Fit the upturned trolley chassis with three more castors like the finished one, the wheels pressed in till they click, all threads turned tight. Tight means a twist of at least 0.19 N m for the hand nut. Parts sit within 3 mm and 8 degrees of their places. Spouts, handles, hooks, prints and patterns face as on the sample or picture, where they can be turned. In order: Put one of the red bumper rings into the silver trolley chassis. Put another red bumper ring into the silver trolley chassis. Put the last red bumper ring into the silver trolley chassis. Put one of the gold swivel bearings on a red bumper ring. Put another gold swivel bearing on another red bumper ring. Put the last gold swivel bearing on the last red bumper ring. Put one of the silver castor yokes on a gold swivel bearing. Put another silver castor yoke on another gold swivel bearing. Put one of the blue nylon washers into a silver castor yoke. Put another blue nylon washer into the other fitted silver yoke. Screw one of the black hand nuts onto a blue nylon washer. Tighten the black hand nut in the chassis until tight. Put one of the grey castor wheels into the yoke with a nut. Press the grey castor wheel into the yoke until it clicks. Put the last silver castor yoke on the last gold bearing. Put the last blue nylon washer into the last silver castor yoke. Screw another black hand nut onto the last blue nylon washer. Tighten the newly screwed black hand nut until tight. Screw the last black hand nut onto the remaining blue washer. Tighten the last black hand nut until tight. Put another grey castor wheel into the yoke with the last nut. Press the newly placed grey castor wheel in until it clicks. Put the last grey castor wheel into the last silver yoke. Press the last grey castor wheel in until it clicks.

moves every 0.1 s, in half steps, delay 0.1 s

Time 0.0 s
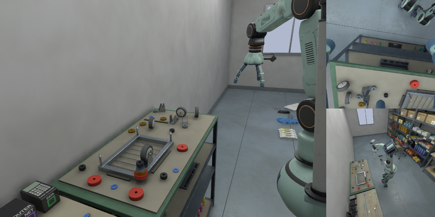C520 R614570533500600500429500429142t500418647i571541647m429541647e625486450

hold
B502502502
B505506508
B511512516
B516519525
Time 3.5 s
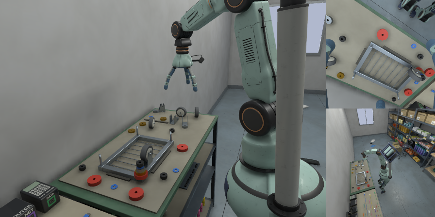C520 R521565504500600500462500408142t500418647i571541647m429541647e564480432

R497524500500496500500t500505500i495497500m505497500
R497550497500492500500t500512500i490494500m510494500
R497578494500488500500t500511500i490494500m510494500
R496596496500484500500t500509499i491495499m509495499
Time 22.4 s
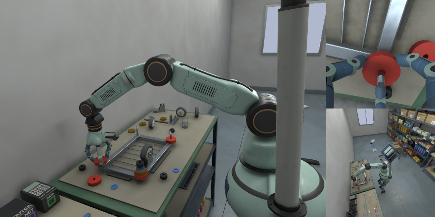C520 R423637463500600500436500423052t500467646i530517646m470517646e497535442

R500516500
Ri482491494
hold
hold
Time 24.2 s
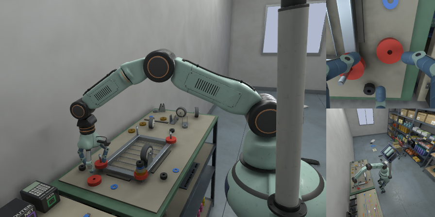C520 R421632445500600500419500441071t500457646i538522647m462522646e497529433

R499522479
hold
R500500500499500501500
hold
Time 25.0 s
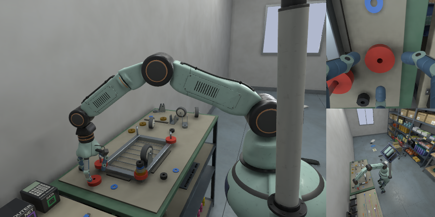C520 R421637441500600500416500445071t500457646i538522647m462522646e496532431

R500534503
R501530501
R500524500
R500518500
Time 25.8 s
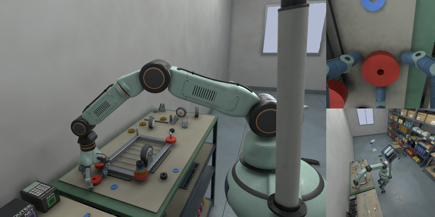C520 R421646442500600500416500445071t500457646i538522647m462522646e493538431

hold
Rt500512500i490494500m510494500
hold
Rt500512500i490494500m510494500
Rt500501499i498499499m502499499
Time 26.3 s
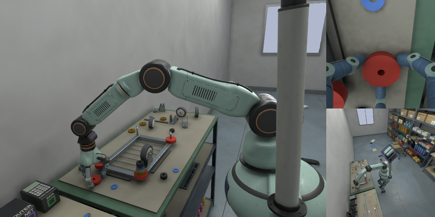C520 R421646442500600500416500445054t500466647i531518647m470518647e493538431

Rt500505498i492495497m507496497
Rt500510496i486491494m514492495
Rt500512496i484491494m515491495
Ri485492495m514492495
hold
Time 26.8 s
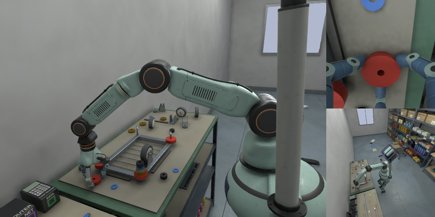C520 R421646442500600500416500445051t500467646i530517646m471517646e493538431

hold
R503478503
R503452509
R509428524
R514414542
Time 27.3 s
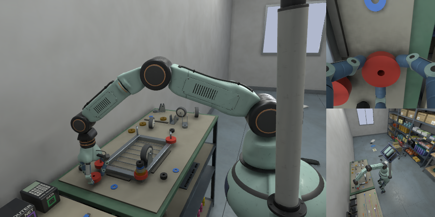C520 R421641443500600500416500445051t500467646i530517646m471517646e495534431

R520412557
R524426567
R528446583
R533466595
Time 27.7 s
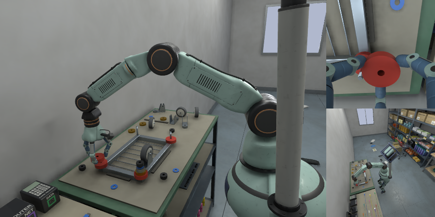C520 R425623454499600500416499445051t500467646i530517646m471517646e501523436

R536476600
R534480599
R536482600
R536482600
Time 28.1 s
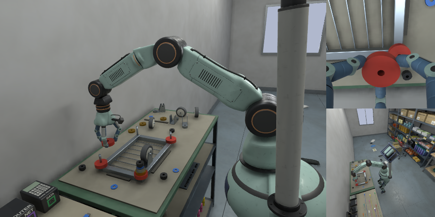C520 R433617475500600500416500445051t500467646i530517646m471517646e507520446

R536482598
R537482599
R534482599
R536482600
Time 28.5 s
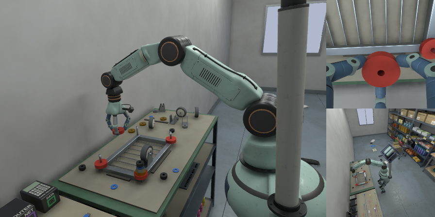C520 R441613496500600500416500445051t500467646i530517646m471517646e511520455

R536484600
R536482600
R534482599
R533482595
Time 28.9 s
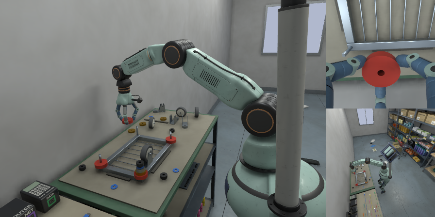C520 R449609518500600500416500445051t500467646i529517646m471517646e515525466

R528488577
R519492556
R510494529
R504498510
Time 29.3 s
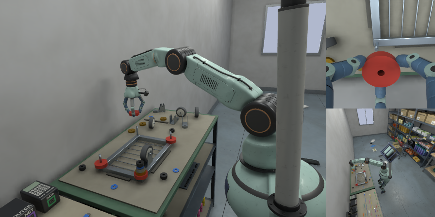C520 R456606535500600500416500445051t500467646i529517646m471517646e517533475

hold
hold
R499514499
R500532500i486491495
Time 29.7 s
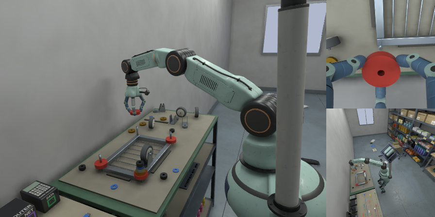C520 R456606536500600500416500445051t500467646i529517646m471517646e517534476

R503544500
R503550500
R500552500
R500552500
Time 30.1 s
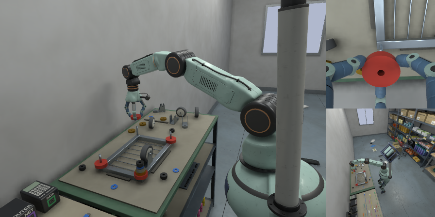C520 R456615536500600500416500445051t500467646i530517646m471517646e517536476

R500540500
R501528499
R501520499
R500514500
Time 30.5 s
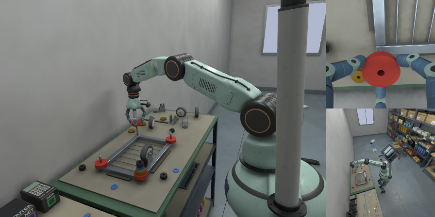C520 R456624536500600500416500445051t500467646i530517646m471517646e516539477

R500510500
R500508500
hold
R500502500
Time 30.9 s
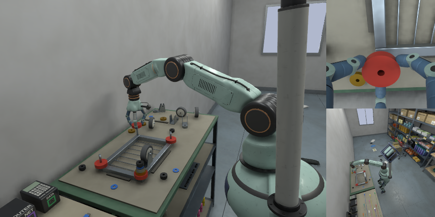C520 R456627536500600500416500445051t500467646i530517646m471517646e515540477

Rm513491495
hold
hold
R500510500
R500524500
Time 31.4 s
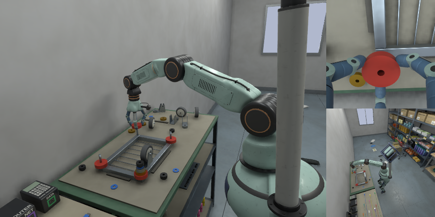C520 R456627536500600500416500445051t500467646i530517646m471516646e515540477

R500536500
R500540500
R500542500
R501538501
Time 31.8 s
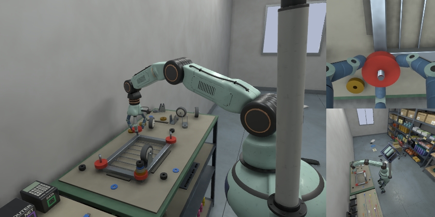C520 R456634536500600500416500445051t500467646i530517646m471516646e515544478

R501530501
R500516500
hold
R500502500
